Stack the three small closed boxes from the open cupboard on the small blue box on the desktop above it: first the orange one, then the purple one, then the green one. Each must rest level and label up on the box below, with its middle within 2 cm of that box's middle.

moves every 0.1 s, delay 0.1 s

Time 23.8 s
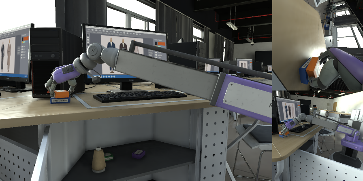C506 R423523448462572558415498448050t514512622i524578623m506578623r492529564l483531556e487491427

R501499500t500495500i500505500m500505500r501500500l500500501
Rt500492499i500509500m500509500r500500503l500500502
Rt501490500i500511500m500512500r499501510l499500507
Rt500491500i500512499m500512500l499501511
Rt500491500i499511498m500512500r499502509l499501507
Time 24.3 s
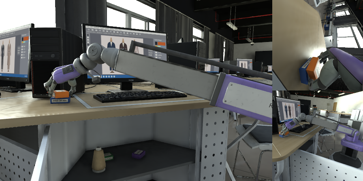C506 R423523448462572558415498448069t515503622i524588623m506588623r492529570l483531560e487491427

Rt500494500l500501507
R502498500t500497500l500501502
Rr500501502l500501504
hold
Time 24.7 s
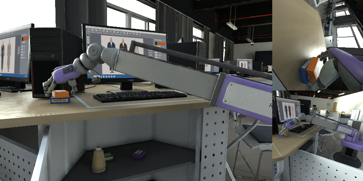C506 R423523448462572558415498448085t515497622i523597621m506598623r491531577l482532568e487491427

hold
R500486500
R502473498500501500500
R510463488500503501500
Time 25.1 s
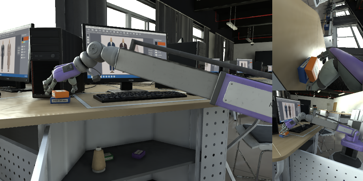C506 R423519448462572558415498448086t515497622i523597621m506598623r491532578l482533570e487490427

R520465475500505501500
R530475464500507502500
R537491458500507502500
R540503455501506502500
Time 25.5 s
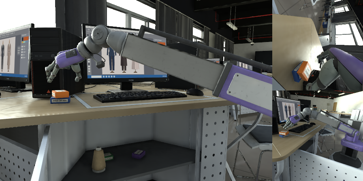C506 R432508438465571561411496454086t515497622i523597621m506598623r491532578l482533570e494479417

R540508456501506501500
R539510457500506501500
R539512457500505501500
R539515459501505501500
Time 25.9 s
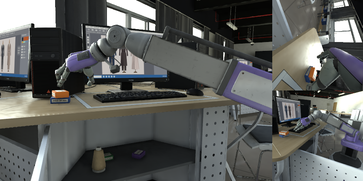C506 R450512418469570564408494462086t515497622i523597621m506598623r491532578l482533570e514485393

R539518460501506500500
R539521461500506500500
R538524463500506501500
R537531468501507501500
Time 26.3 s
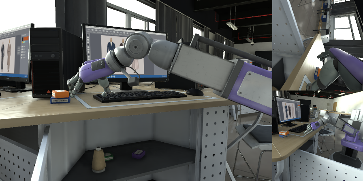C506 R464519404473569567405493469086t515497622i523597621m506598623r491532578l482533570e525491381

R534538474501507500500
R529546485501508499500
R523551497501509500500
R518553509501510500500
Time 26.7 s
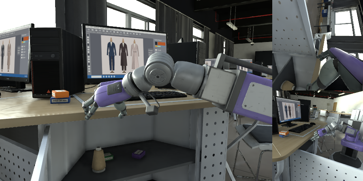C506 R478538396480567571402492480086t515497622i523597621m506598623r491532578l482533570e540510367

R515553517501510499500
R512550525501509499500
R510548531501509500500
R510544537501509501500
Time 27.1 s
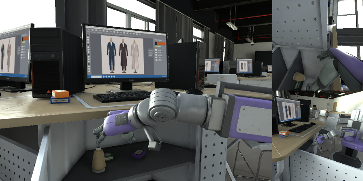C506 R484560405490566575400493493086t515497622i523597621m506598623r491532578l482533570e542528370

R510540540501508501500
R511536544501508501500
R511533547501508501500
R510530549501508501500
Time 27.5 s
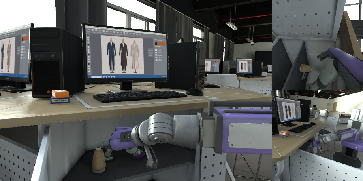C506 R488575423498565576401491505086t515497622i523597621m506598623r491532578l482533570e542541381

R509527550501507501500
R509525553501507501500
R510524553501507501500
R509524553501507502500
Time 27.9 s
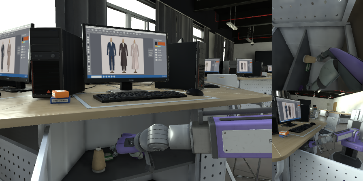C506 R492586444505564577402490515086t515497622i523597621m506598623r491532578l482533570e541550396

R508523553501507502500
R508522554501508501500
R509521554502508501500
R508521554502507501500
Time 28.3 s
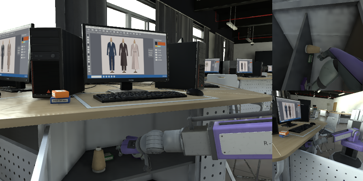C506 R496596466511563577404487525086t515497622i523597621m506598623r491532578l482533570e540559412

R508520554502507501500
R507519555501507501500
R507517555501507501500
R507516556501507501500
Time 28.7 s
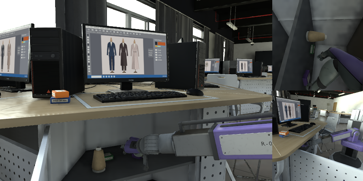C506 R499604488518562576407486534086t515497622i523597621m506598623r491532578l482533570e537567429

R506513555500507501500
R504508552499506500500
R503504544499505500500
R502500534499503500500
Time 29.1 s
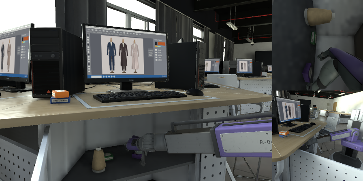C506 R501609509524563574410486542086t515497622i523597621m506598623r491532578l482533570e534571447

R501499524499502500500
R501498513
R500499504500501500500
R500499500
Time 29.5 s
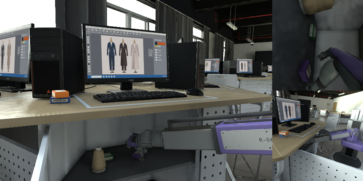C506 R501609515526564572411486544086t515497622i523597621m506598623r491532578l482533570e533571453

hold
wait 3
R499500499
hold
hold
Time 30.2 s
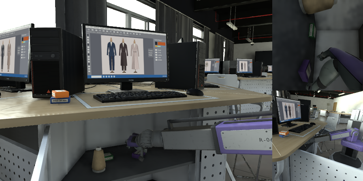C506 R501609515526564572411486544086t515497622i523597621m506598623r491532578l482533570e533571453

hold
R501505504499500497500t500503500i500497501m500497500
R502511509498500495500t500504500i500495501m500496500
R503516512497500494500t500504500
